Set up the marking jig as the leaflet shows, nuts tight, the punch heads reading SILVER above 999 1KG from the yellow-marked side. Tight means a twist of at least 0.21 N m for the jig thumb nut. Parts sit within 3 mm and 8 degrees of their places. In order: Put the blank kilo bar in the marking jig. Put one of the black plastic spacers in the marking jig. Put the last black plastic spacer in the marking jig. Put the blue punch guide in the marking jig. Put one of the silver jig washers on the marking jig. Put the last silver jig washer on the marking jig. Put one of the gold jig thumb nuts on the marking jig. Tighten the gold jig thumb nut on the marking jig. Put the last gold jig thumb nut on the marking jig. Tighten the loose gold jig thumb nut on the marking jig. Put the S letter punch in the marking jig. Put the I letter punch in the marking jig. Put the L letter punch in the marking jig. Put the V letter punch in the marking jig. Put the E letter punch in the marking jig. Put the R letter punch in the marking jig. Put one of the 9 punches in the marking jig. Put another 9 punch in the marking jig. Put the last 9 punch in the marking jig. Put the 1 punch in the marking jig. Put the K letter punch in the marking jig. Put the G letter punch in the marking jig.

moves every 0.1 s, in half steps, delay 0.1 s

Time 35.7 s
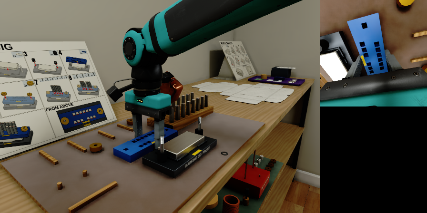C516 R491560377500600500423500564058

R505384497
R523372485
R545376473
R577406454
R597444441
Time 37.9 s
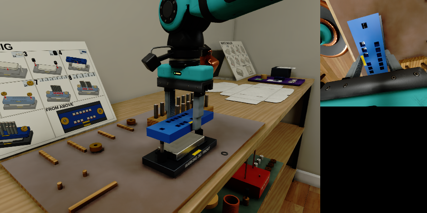C516 R512544365500600500423500564058

R500526498
R500526498
R502524498
R502516498
R500508498
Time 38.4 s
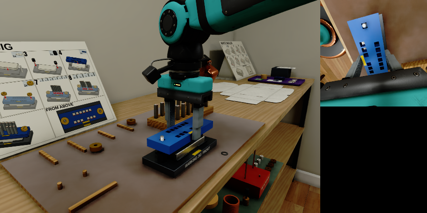C516 R512550365500600500423500564058

R500502498
hold
hold
R502500498500500500510
hold
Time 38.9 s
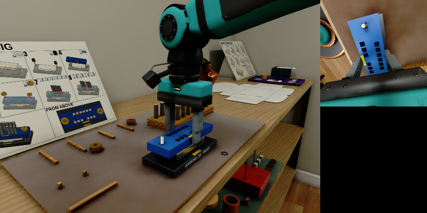C516 R512551365500600500423500564058

hold
hold
R500498500
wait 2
R500476498
R502452498
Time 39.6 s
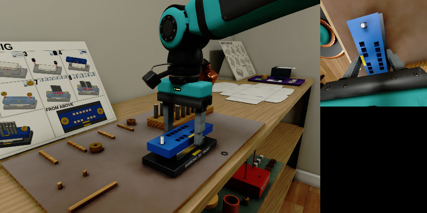C516 R512552365500600500423500564068

R503420509
R504404525
R506418562
R508444601
R511474631
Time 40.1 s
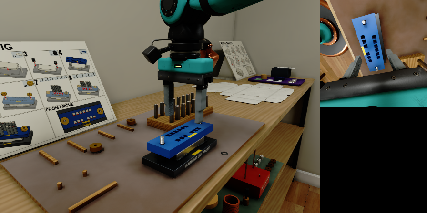C516 R512538368500600500423500564068

R512488646
R514496650
R514496650502500500500
R514498650
R514498650
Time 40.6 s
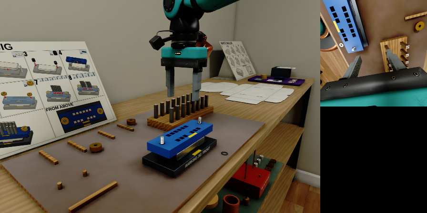C516 R514535395500600499423501564068

R514498650
R514498650
R512498650
R512498650
R512498650
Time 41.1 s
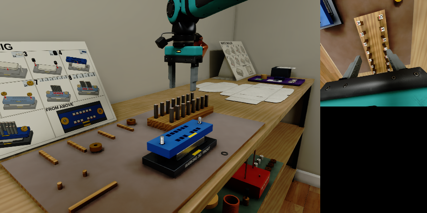C516 R516535425500600500423500564068

R512500648
R513506644
R512518634
R509538603
R507556570
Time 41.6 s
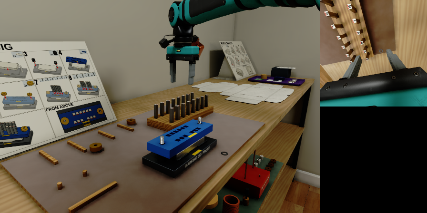C516 R519536454500600500423500564068

R502560537
R502552514
R501534504
hold
hold
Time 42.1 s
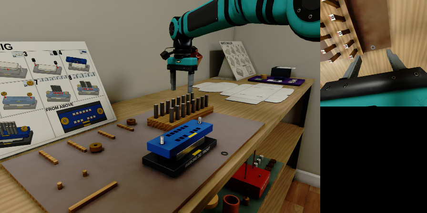C516 R520547464500600500423500564068

hold
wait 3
R499496496
hold
hold
R499496496500500500460
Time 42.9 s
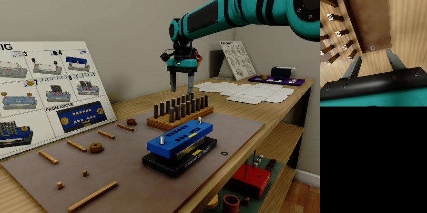C516 R519547464500600500423500564068

R501496496500500500460
R501496496500500500467
hold
hold
R500498498
R500508498
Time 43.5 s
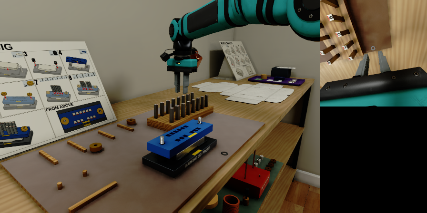C516 R519547464500600500423500564025

R501528496
R503550494
R503564494
R503564494
R503554496
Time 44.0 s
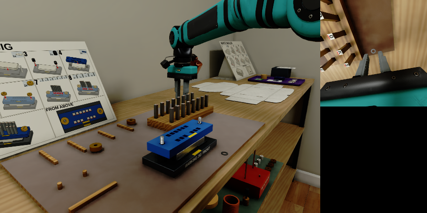C516 R520555463500600500423500564025

R503536496
hold
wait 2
R500498498
hold
R500498498500500500488
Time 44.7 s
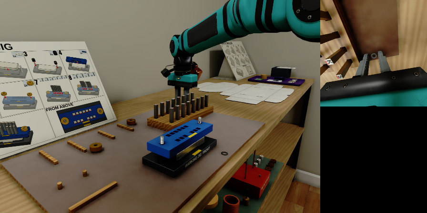C516 R520561463500600500423500564025

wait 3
R500496498500500500496
hold
hold
R501474496
R501450496
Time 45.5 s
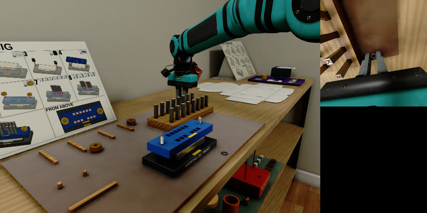C516 R520562463500600500423500564015

R501414496
R499388492
R500376474
R501378445
R505408406
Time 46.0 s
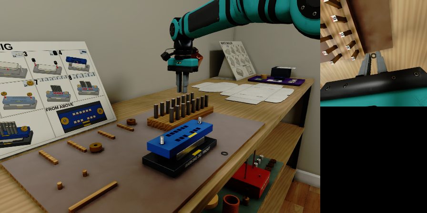C516 R520544462500600500423500564015

R507444373
R506474353
R507490345
R507494345
R508498343
